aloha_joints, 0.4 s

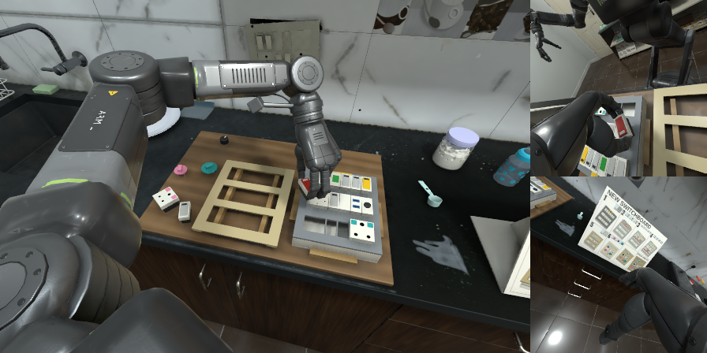R joints -33 69 69 120 91 -89 -1, 308 -464 225, 0 0 -100, 97 24 0, 96, tips 15 -12 123, 21 106 124, 4 106 125, -13 107 122, -28 104 102. L joints 97 50 -101 87 131 -82 -89, 428 218 119, 0 1 -100, 52 85 0, 43, tips 15 -18 124, 24 -75 125, 6 -75 125, -10 -43 56, -22 -41 51. Torso joints 308. Base. Head 38 44. Camera 70 50 541, 54 44 -72, 61 -79 -2
[1.699, 0.878, -1.761, 1.526, 2.287, -1.432, -1.561, 0.44, 0.015, -0.018, 0.124, 0.024, -0.075, 0.125, 0.006, -0.075, 0.125, -0.010, -0.043, 0.056, -0.022, -0.041, 0.051, -0.580, 1.203, 1.209, 2.089, 1.587, -1.557, -0.024, 1.00, 0.015, -0.012, 0.123, 0.021, 0.106, 0.124, 0.004, 0.106, 0.125, -0.013, 0.107, 0.122, -0.028, 0.104, 0.102, 0.308, 0.000, 0.000, 0.000, 0.662, 0.775]

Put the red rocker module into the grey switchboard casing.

[1.646, 0.564, -1.713, 1.442, 2.257, -1.606, -1.790, 0.29, 0.017, -0.041, 0.119, 0.023, -0.064, 0.123, 0.006, -0.064, 0.122, -0.010, -0.043, 0.056, -0.021, -0.041, 0.051, -0.582, 1.200, 1.205, 2.091, 1.584, -1.553, -0.025, 1.00, 0.015, -0.012, 0.123, 0.021, 0.106, 0.124, 0.004, 0.106, 0.125, -0.013, 0.107, 0.122, -0.028, 0.104, 0.102, 0.310, 0.000, 0.000, 0.000, 0.661, 0.775]
